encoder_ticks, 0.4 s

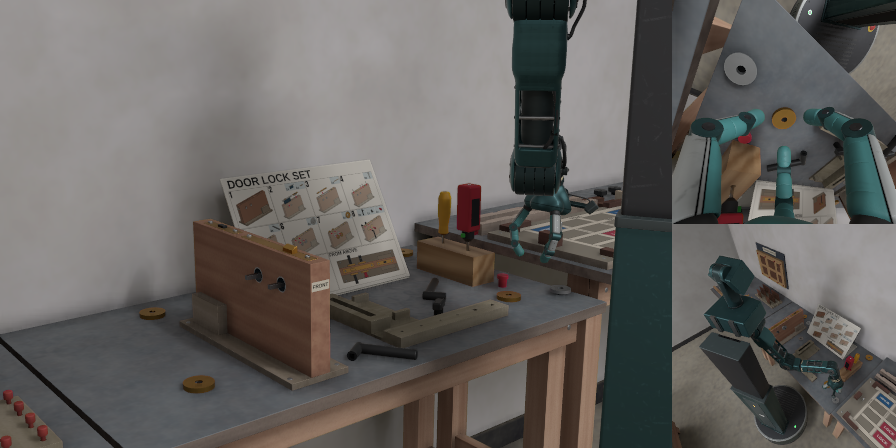R joints 81 19 81 -13 -78 -147, 142 -417 102, 11 22 -97, 38 89 24, 54, tips 0 -35 152, 30 18 152, -31 18 152. Torso joints 748. Base. Camera -189 1386 592, 40 -89 -23, -91 -41 0
2971,2265,2972,1900,1164,373,54,0,-35,152,30,18,152,-31,18,152,748,0,0,2048

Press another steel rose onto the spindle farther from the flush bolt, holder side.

2990,2278,2891,1775,1335,451,54,0,-34,152,31,18,153,-31,18,152,748,0,0,2048
